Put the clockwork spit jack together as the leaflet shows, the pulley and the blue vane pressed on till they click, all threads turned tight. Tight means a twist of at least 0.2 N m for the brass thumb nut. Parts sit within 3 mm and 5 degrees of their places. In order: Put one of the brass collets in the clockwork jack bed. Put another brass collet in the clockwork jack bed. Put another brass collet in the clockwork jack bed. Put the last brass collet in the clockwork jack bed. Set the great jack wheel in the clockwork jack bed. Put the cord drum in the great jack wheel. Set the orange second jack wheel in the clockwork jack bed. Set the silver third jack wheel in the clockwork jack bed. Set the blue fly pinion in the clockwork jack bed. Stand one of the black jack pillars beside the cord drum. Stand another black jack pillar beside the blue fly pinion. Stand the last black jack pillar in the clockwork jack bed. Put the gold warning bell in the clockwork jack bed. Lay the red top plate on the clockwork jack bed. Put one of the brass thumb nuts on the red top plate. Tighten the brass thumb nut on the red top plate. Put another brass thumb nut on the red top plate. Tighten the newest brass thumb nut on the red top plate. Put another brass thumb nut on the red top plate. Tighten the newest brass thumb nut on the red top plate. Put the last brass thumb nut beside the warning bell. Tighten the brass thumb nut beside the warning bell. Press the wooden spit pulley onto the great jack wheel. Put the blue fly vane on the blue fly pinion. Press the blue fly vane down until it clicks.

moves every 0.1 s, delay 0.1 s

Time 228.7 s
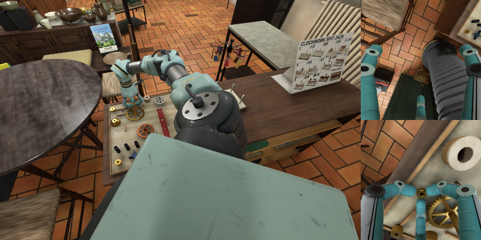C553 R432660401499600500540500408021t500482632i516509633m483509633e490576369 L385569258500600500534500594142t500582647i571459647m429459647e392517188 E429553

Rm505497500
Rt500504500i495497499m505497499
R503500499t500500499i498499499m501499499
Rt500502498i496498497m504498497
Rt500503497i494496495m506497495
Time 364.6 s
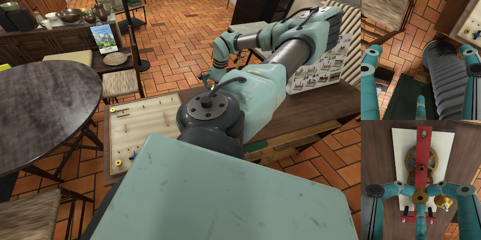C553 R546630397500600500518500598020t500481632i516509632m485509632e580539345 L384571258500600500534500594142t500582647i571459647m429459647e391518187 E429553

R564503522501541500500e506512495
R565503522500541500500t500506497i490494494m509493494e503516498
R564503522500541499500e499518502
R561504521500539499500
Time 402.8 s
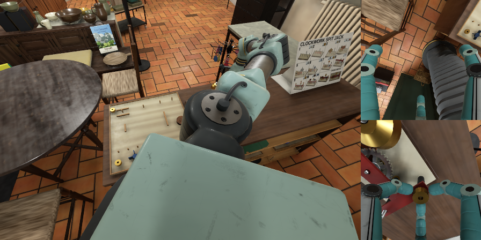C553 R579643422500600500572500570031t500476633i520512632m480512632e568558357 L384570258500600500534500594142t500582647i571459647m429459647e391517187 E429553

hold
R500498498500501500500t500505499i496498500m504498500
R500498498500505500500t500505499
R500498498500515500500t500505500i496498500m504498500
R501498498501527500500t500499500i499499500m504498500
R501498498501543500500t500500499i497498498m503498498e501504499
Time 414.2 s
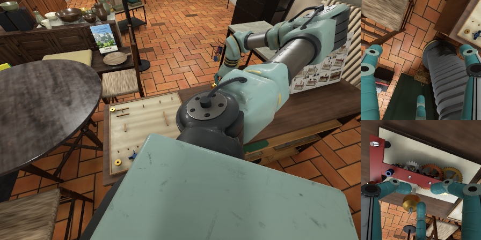C553 R555631398501600501402501479037t500473633i523514633m478514632e582537342 L384570258500600500534500594142t500582647i571459647m429459647e391517188 E429553

R469506467499450500500
R468506467499450500500
R469507467500450500500
R468507466500450500500e492496508
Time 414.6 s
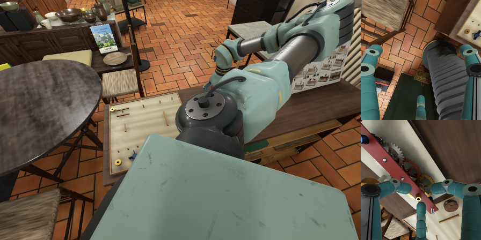C553 R544634387501600500432501427037t500473633i523514633m478514632e582535343 L384570258500600500534500594142t500582647i571459647m429459647e391517188 E429553

R469507466500450500500
R469506466499450500500
R469506466499450500500
R468506467500450500500
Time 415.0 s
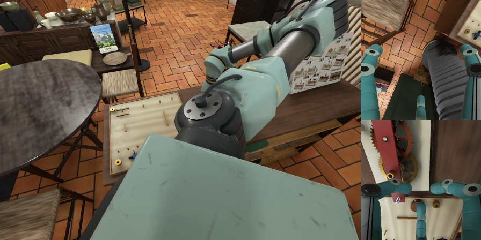C553 R533636376501600500486501401037t500473633i523514633m478514632e578533346 L384570258500600500534500594142t500582647i571459647m429459647e391517188 E429553

R469507467500450501500e479500519
R469507466500450501500e480504519
R470508466499450500500e475508522
R471513469500450500500e471511525
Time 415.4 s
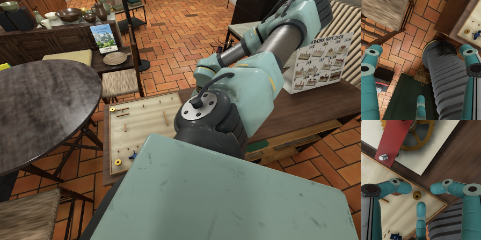C553 R522639365500600500545500411037t500473633i523514633m478514632e572532352 L384570258500600500534500594142t500582647i571459647m429459647e391517188 E429553

R475520473500450500500e469516526
R481527480500454500500
R489529486500461500500
R495521493500475500500
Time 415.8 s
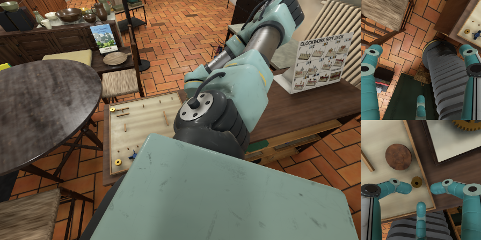C553 R513646356500600500588500452037t500473633i523514633m478514632e562537361 L385570258500600500534500594142t500582647i571459647m429459647e391517188 E429553

hold
hold
hold
hold
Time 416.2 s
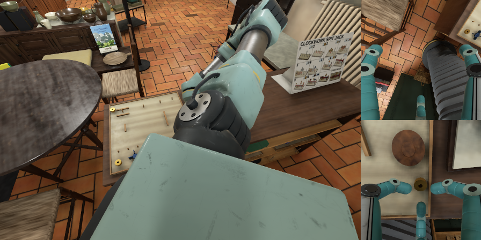C553 R512651354500600500596500473037t500473633i523514633m478514632e558540364 L385569258500600500534500594142t500582647i571459647m429459647e391517187 E429553

hold
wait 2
R501499500
hold
hold
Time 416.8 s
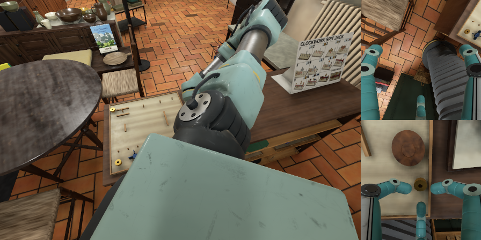C553 R512651355500600500596500472037t500473633i523514633m478514632e557540364 L385569258500600500534500594142t500582647i571459647m429459647e391517188 E429553

hold
R500508499
R499516500
R499522500
R500520500
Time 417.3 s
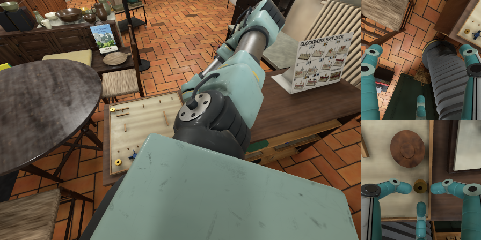C553 R511654355500600500596500472037t500473633i523514633m478514632e556542365 L385569258500600500534500594142t500582647i571459647m429459647e391517188 E429553

R500513499
hold
hold
hold
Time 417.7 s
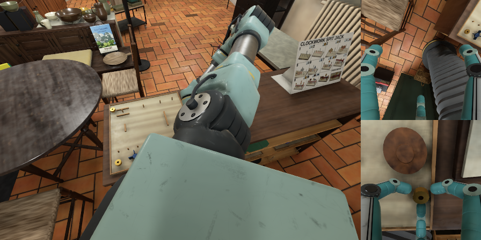C553 R511660355500600500596500472037t500473633i523514632m478514632e553545367 L385570258500600500534500594142t500582647i571459647m429459647e391517187 E429553

hold
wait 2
Rt500505500i496497500m504497500
hold
Ri496497500
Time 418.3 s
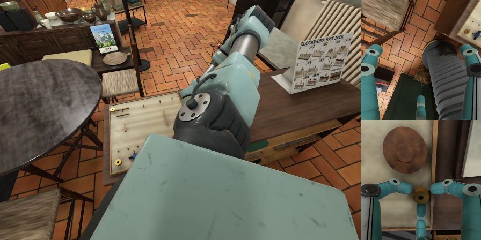C553 R511660355500600500596500472035t500474633i522513632m478513632e553545367 L385569258500600500534500594142t500582647i571459647m429459647e391517188 E429553

Rt500503500i496498500m504498500
Rt500503500i496498500m504498500
Rt500503499i496498500m504498500
Rt500499499i499500500m504497500
